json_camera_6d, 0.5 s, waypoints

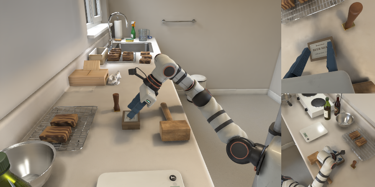R -37 53 793, -64 71 29, -4 -41 91, 61. Camera 433, -1 -91 -41
{"arm": {"position": [-0.037, 0.053, 0.793], "rotation": [-0.769, -0.571, -0.286, -0.036, -0.409, 0.912], "gripper": 0.061}}

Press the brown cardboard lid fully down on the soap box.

{"arm": {"position": [0.003, -0.007, 0.767], "rotation": [-0.770, -0.570, -0.288, -0.036, -0.411, 0.911], "gripper": 0.096}}
